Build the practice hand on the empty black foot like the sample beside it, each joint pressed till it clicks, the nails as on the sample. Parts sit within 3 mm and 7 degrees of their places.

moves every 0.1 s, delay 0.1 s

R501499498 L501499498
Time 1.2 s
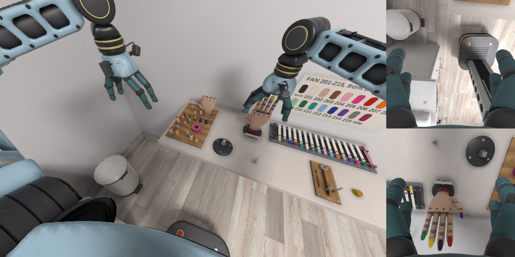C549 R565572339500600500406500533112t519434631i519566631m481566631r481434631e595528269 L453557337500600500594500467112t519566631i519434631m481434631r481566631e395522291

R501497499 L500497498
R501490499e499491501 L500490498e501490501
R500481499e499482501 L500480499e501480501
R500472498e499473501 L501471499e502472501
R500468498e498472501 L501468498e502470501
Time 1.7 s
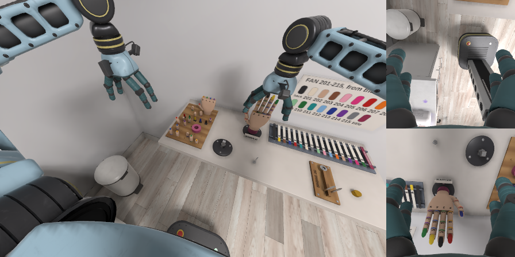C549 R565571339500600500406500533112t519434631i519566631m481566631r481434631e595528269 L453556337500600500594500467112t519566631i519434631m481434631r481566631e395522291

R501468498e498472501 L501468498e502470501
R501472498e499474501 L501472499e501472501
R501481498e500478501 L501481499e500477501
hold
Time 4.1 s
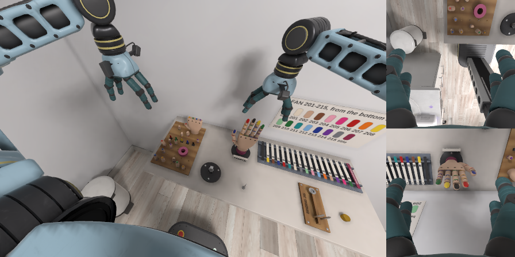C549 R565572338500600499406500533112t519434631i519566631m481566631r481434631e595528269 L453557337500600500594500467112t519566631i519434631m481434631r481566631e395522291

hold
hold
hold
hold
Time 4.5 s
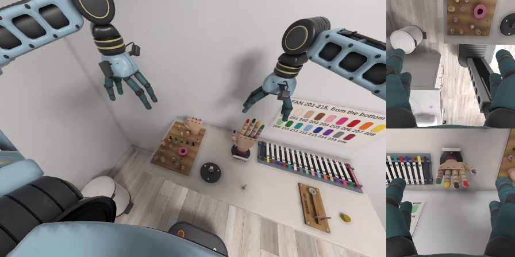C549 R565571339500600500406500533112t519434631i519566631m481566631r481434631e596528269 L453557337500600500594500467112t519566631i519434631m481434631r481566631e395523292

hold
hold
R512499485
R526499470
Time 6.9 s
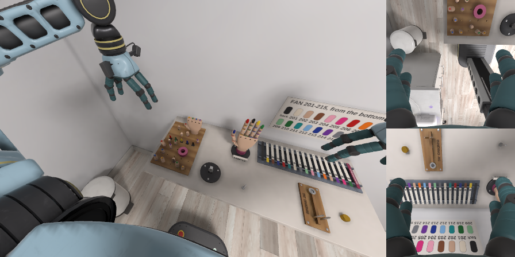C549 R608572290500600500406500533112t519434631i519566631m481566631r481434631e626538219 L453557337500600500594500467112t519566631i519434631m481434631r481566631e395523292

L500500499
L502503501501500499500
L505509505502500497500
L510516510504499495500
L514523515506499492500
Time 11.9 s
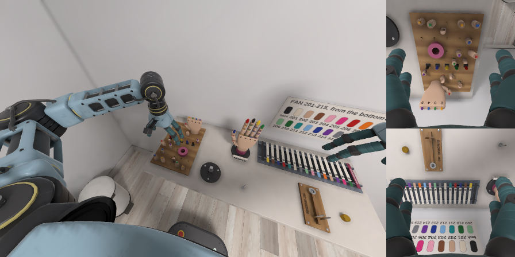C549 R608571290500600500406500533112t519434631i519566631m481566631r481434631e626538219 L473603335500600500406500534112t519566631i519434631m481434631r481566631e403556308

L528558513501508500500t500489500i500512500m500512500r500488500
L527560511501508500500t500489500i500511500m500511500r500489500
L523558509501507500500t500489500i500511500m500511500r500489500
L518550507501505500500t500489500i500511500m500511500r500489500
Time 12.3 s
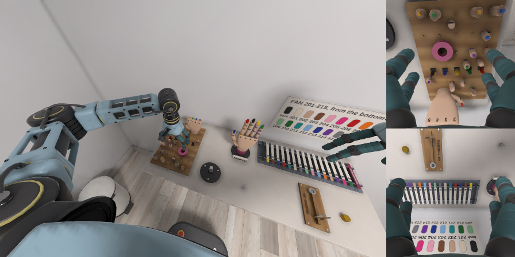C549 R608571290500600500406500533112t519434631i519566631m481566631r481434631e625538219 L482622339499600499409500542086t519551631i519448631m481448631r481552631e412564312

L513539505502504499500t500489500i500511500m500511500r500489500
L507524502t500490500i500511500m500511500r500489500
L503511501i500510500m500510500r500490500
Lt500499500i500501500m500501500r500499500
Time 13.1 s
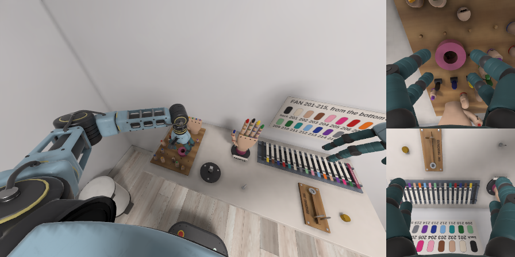C549 R608571290500600500406500533112t519434631i519566631m481566631r481434631e625538219 L487634341500600501411500545049t519533631i519468631m481468631r481532631e416569313

Li500498500m500498500r500502500
hold
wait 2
L499506499
L499514499
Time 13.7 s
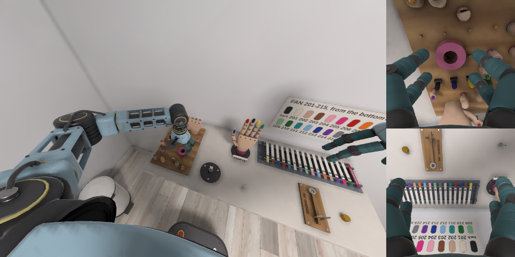C549 R608571290500600500406500533112t519434631i519566631m481566631r481434631e625538219 L487635341500600501411500545054t519535631i519465631m481465631r481535631e416569313

L499520499
L499521499
L499518499
L500513499
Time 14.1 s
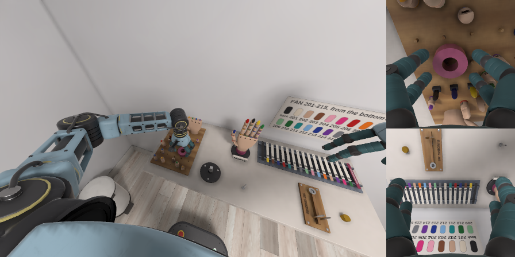C549 R608571290500600500406500533112t519434631i519566631m481566631r481434631e625538219 L487642341500600500411500545054t519535631i519465631m481465631r481535631e417571312

L500508499
hold
L499501499
Lt500495500i500505500m500505500r500495500
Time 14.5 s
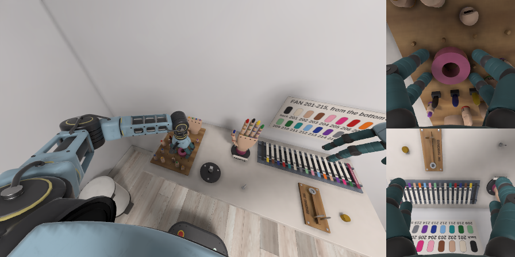C549 R608571290500600500406500533112t519434631i519566631m481566631r481434631e625538219 L487644341500600501411500545054t519535631i519465631m481465631r481535631e418572312

hold
Lt500495500i500505500m500505500r500495500
Lt500494500i500505500m500505500r500495500
Lt500494500i500505500m500505500r500495500
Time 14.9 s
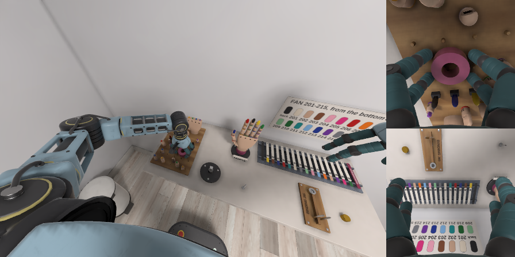C549 R608571290500600500406500533112t519434631i519566631m481566631r481434631e625538219 L487643341500600501411500545043t519529631i519470631m481470631r481530631e417572312

Lt500494500i500506500m500506500r500495500
Lt500494500i500506500m500506500r500494500
Lt500499500i500506500m500501500r500494500
Lt500496499i500505499m500506499r500495499
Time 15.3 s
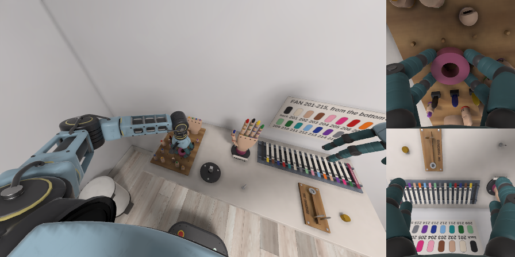C549 R608571290500600500406500533112t519434631i519566631m481566631r481434631e625538219 L487643341500600501411500545033t519524632i519475632m481473632r481525632e417572312

Lt500490496i500514495m500516495r500486495
Lt500484494i500523491m500525491r500478491
Lt500483494i500525490m500527490r500475491
Lr500476491
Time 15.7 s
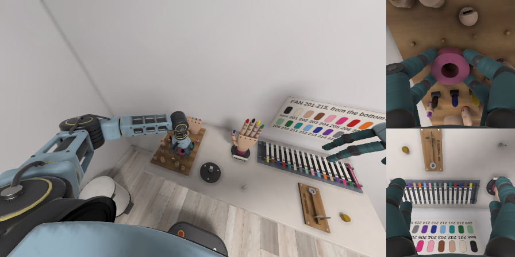C549 R608571290500600500406500533112t519434631i519566631m481566631r481434631e625538219 L487644341500600501411500545030t519522631i519476631m481475631r481524631e417572312

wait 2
L500495499
L502491498
L512483490
L525478480499500500500e514495508
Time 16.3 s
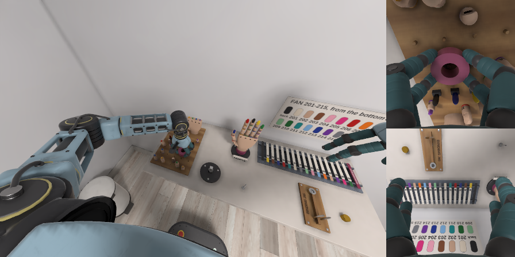C549 R608571290500600500406500533112t519434631i519566631m481566631r481434631e625538219 L488641340500600501411500545030t519522631i519476631m481475631r481524631e418572312

L537475471
L545476465
L548479462499500500500
L549481461
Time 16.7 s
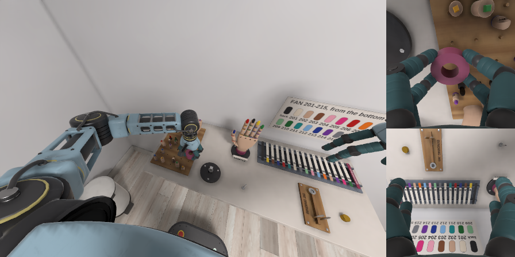C549 R608572290500600500406500533112t519434631i519566631m481566631r481434631e625538219 L501634330500600500411500545030t519522631i519476631m481475631r481524631e427571316

L548483462498500500500
L546486464
L538493470
L528500477
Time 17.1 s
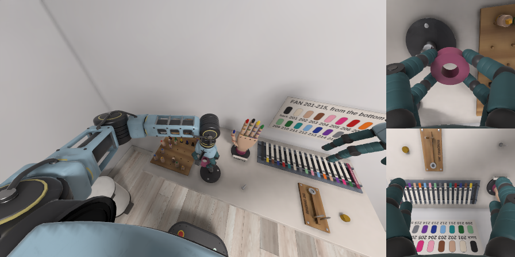C549 R608572290500600500406500533112t519434631i519566631m481566631r481434631e625538219 L517629318499600498411500545030t519522631i519476631m481475631r481524631e441573318

L516503486
hold
hold
L499500499500500499500
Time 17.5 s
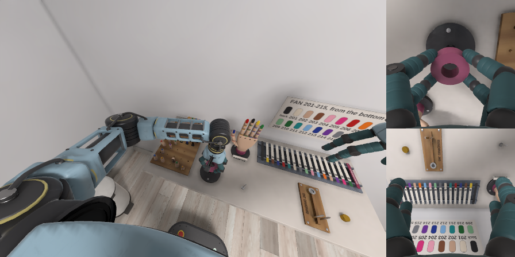C549 R608572290500600500406500533112t519434631i519566631m481566631r481434631e625538219 L521630315499600498411500545030t519522631i519476631m481475631r481524631e445574318

hold
hold
L498502500
L498504500
L498506500
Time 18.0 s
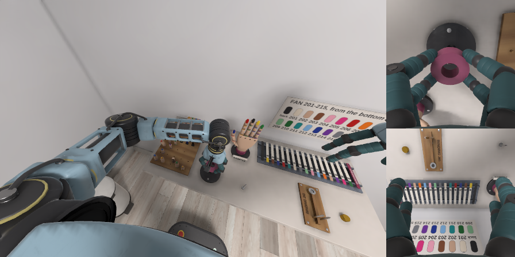C549 R608572290500600500406500533112t519434631i519566631m481566631r481434631e625538219 L521631315500600498411501545030t519522631i519476631m481475631r481524631e445575318

L498506499
L498509499
L499511499
L499513499
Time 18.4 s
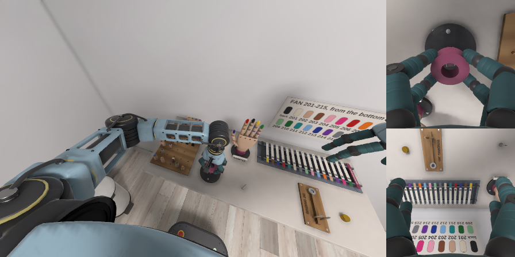C549 R608572290500600500406500533112t519434631i519566631m481566631r481434631e625538219 L521634315500600498411501545030t519522631i519476631m481475631r481524631e445576318

L499514499
L499513499
L499512499
L499512500
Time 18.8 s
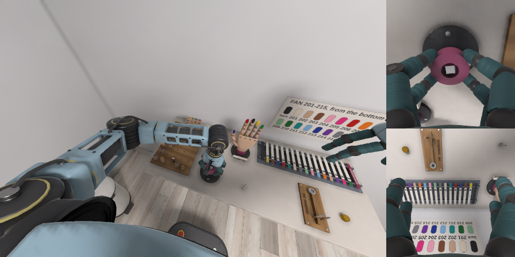C549 R608572290500600500406500533112t519434631i519566631m481566631r481434631e625538219 L521638315500600498411501545030t519522631i519476631m481475631r481524631e445577317

L499512500
L499511500
L499509499
hold
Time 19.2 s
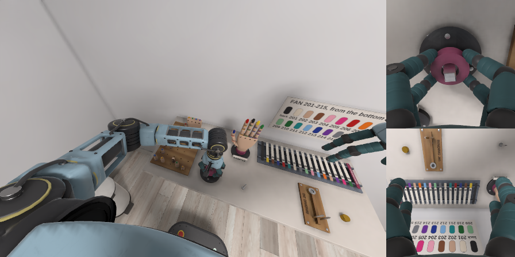C549 R608572290500600500406500533112t519434631i519566631m481566631r481434631e625538219 L521642315500600498411501545030t519522631i519476631m481475631r481524631e445579316

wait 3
Lt499489496i501519493m501520493r501482494
Lt500496499i500507498m500507498r500494498
Lt500501500i500499500m500499500r500501500
Lt500503500i500497500m500497500r500503500
Lt500505500i500495500m500495500r500505500
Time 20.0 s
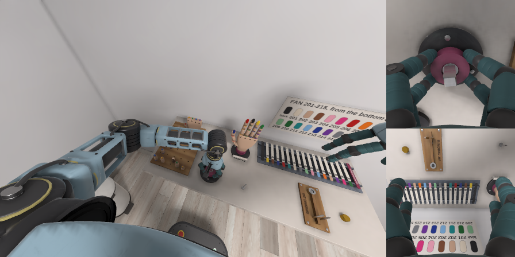C549 R608572290500600500406500533112t519434631i519566631m481566631r481434631e625538219 L521643315500600498411501545033t519524631i519474631m481473631r481526631e445579316

Lt500511500i500490500m500490500r500510500
Lm500492500r500508500
Lt500506500i500495500m500496500
Lr500502500
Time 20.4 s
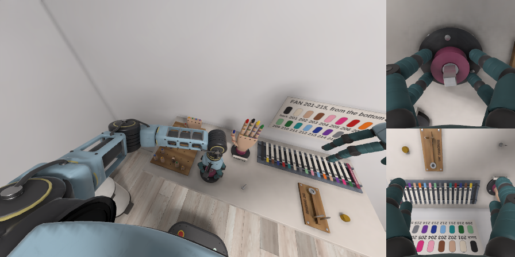C549 R608572290500600500406500533112t519434631i519566631m481566631r481434631e625538219 L521643315500600498411501545053t519535631i519465631m481465631r481535631e445579316

hold
L499498500
L499489500500501500500
L498477502500504500500e499488506
L497461510501511500500e497478510
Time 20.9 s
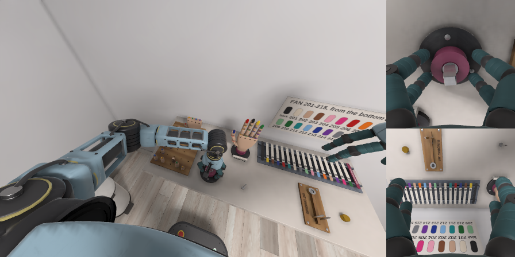C549 R608572290500600500406500533112t519434631i519566631m481566631r481434631e625538219 L521641315500600498411501546053t519535631i519465631m481465631r481535631e445578317

L494449521501519499500t500495500i500505500m500505500r500495500
L491446535501528499500
L487450546501535499500t500495500i500505500m500505500r500495500
L484459555501540499500t500498500i500504500m500504500r500497500
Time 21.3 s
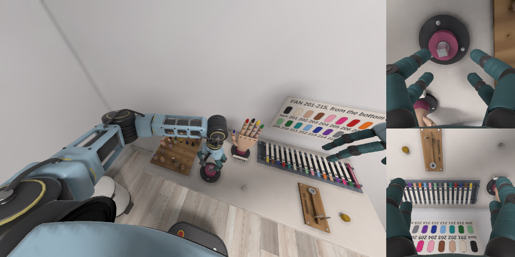C549 R608571290500600500406500533112t519434631i519566631m481566631r481434631e625538219 L519625323500600499424501565045t519531631i519469631m481469631r481531631e442568320

L483467560501543499500t500493499i500512498m500512498r500489498
L481474562501545499500t500497500i500506499m500506499r500494499
L480479563501545500500t500500501i500499500m500499500r500501500
L478485564501545500500t500503501i500495501
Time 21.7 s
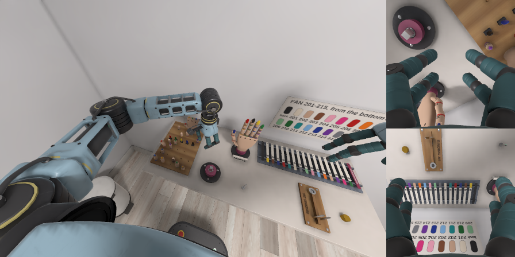C549 R608571290500600500406500533112t519434631i519566631m481566631r481434631e625538219 L514614343501600499464501593033t519526630i519477630m481476630r481524630e440561322

L477489566501544500500r500504501
L476495566501540500500
L477501564501535501500
L480509553502527501500
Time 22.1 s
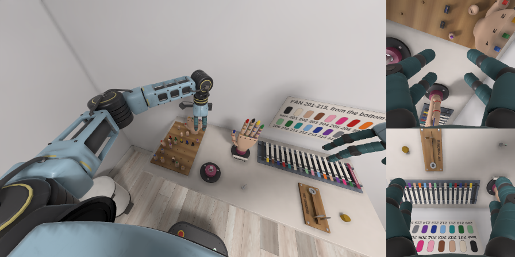C549 R608571290500600500406500533112t519434631i519566631m481566631r481434631e625538219 L507611364501600498512502599040t519528631i519472631m481472631r481528631e444557322

L485515539502519501500
L491513522502511500500
L495508510
hold
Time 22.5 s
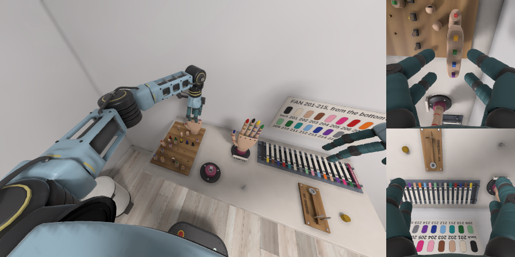C549 R608571290500600500406500533112t519434631i519566631m481566631r481434631e625538218 L502614377500600498533501594040t519529631i519472631m481472631r481528631e449557322

hold
hold
hold
hold
L499507499
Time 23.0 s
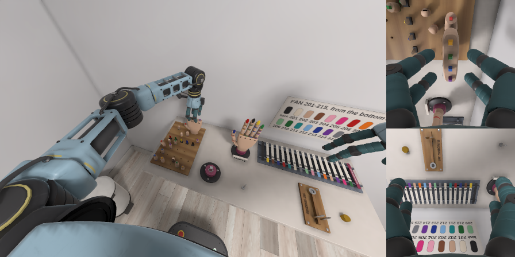C549 R608571290500600500406500533112t519434631i519566631m481566631r481434631e625538219 L502615378500600499533501594040t519529631i519472631m481472631r481528631e449557322

L499514498501500500500
L499520498
L499521499
L499518499
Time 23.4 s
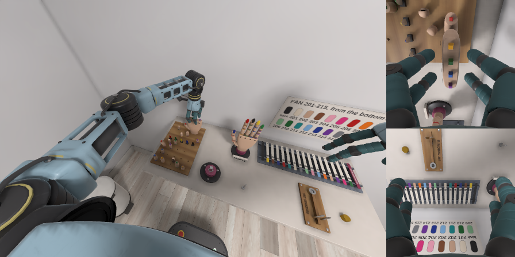C549 R608571290500600500406500533112t519434631i519566631m481566631r481434631e625538219 L502621378500600500533500594040t519529631i519472631m481472631r481528631e449560322

L499514499
L499508499
hold
hold
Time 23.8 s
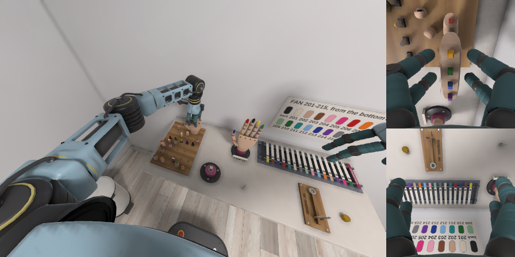C549 R608571290500600500406500533112t519434631i519566631m481566631r481434631e625538219 L502624378500600500534500594040t519529631i519472631m481472631r481528631e450561322

Lt500495500i500505500m500505500r500495500
hold
Lt500495500i500505500m500505500r500495500
Lt500495500i500505500m500505500r500495500
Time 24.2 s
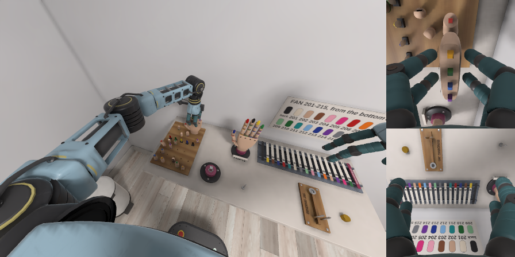C549 R608571290500600500406500533112t519434631i519566631m481566631r481434631e625538219 L502624378500600500534500594031t519524631i519476631m481476631r481524631e450561322

Lt500495500i500505500m500505500r500495500
Lt500495500i500505500m500505500r500495500
Lt500495500i500505500m500505500r500495500
Lt500499500i500501500m500501500r500499500
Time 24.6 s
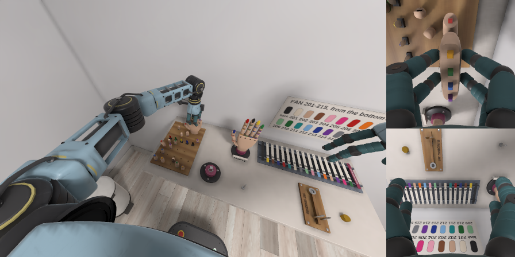C549 R608571290500600500406500533112t519434631i519566631m481566631r481434631e625538219 L502624378500600500533500594021t519518631i519481631m481481631r481519631e450561322

Lt500485494i500523490m500522491r500478491
Lt500471484i500541473m500541474r500460474
Lt500463475i500550457m500550458r500451458
Lr500452459
Lt499465477r500453460
Lt499466478
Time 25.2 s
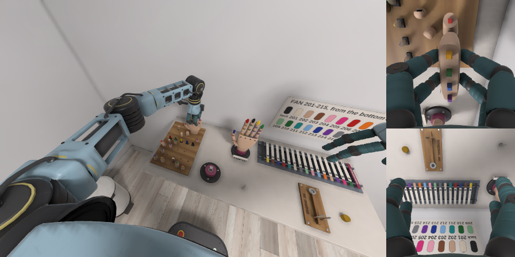C549 R608571290500600500406500533112t519434631i519566631m481566631r481434631e625538219 L502624378500600500533500594018t519516630i519482631m481482631r481517630e450561322

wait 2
L499487498t500465477i500550457m500549457
L500475495
L504467482
L509466465
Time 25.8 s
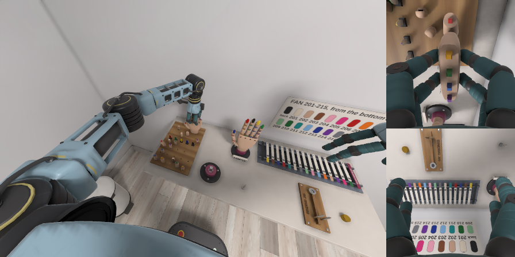C549 R608571290500600500406500533112t519434631i519566631m481566631r481434631e625538218 L503619376500600500533500594018t519516630i519482631m481482631r481517630e448559322

L513472451
L516478443
L517485439499501501500
L517489438
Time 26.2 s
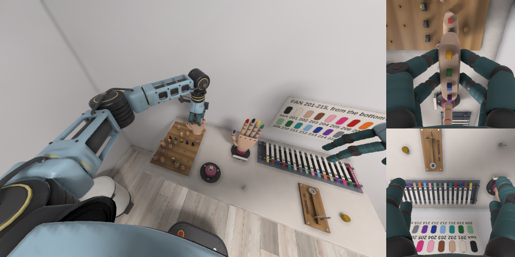C549 R608571290500600500406500533112t519434631i519566631m481566631r481434631e625538219 L507611362500600501533499594018t519516630i519482631m481482631r481517630e441557322

L518491437
L518493437
L518494436i500550455m500549456r500452459
L517496436
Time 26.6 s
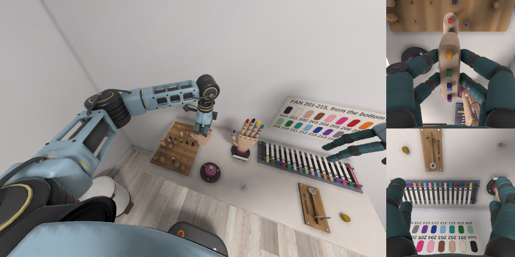C549 R608571290500600500406500533112t519434631i519566631m481566631r481434631e625538219 L514608339499600501534499594018t519516630i519482631m481482631r481517630e440558322

L517498438
L516500442
L513504453498501500500
L509508465
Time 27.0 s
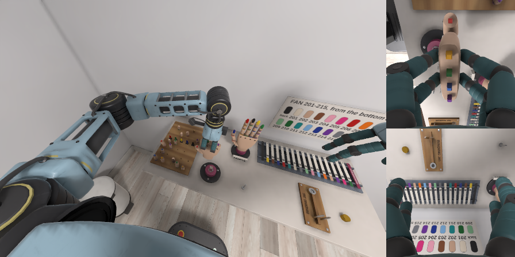C549 R608571290500600500406500533112t519434631i519566631m481566631r481434631e625538219 L519608322499600501534500594018t519516630i519482631m481482631r481517630e444559322

L505507479
L502504489
hold
hold
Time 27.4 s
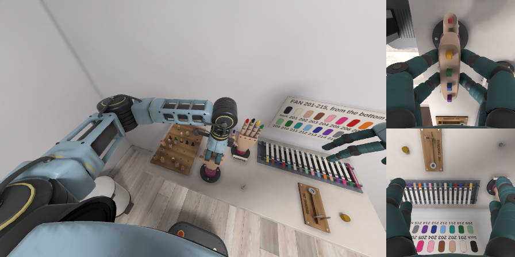C549 R608571290500600500406500533112t519434631i519566631m481566631r481434631e625538219 L522610315499600499535501594018t519516630i519482631m481482631r481517630e446561322

hold
L498502500
L498505500499499499500
L498506500
L498506500
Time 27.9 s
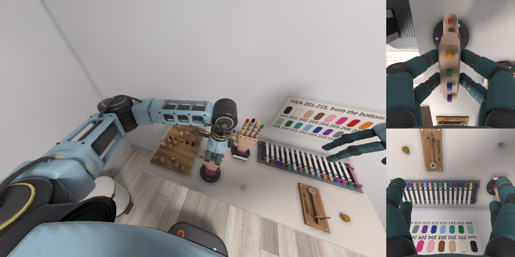C549 R608571290500600500406500533112t519434631i519566631m481566631r481434631e625538219 L521611315500600498534502594018t519516630i519482631m481482631r481517630e445562322

L499507500
L499510500
L499513499t499466478
L499514499
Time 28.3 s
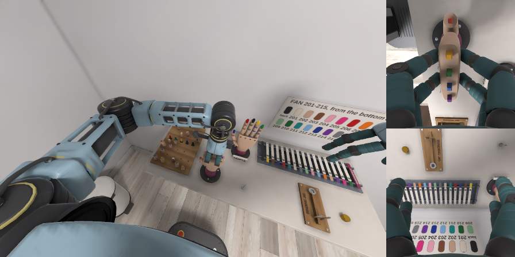C549 R608571290500600500406500533112t519434631i519566631m481566631r481434631e625538219 L521615315500600498534502594018t519516630i519482631m481482631r481517630e445563322

L499513499
L499512499
L499511499
L499510499
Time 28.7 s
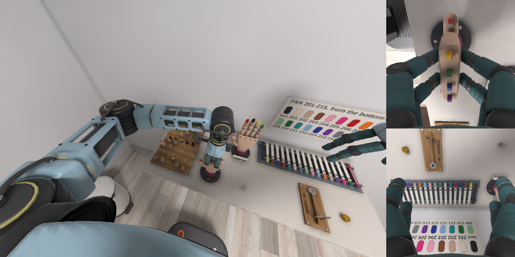C549 R608571290500600500406500533112t519434631i519566631m481566631r481434631e625538219 L522619315500600498534502594018t519517630i519482631m481482631r481517630e445565321

L499511500
L499512500t500465476i500549457m500549457
hold
hold
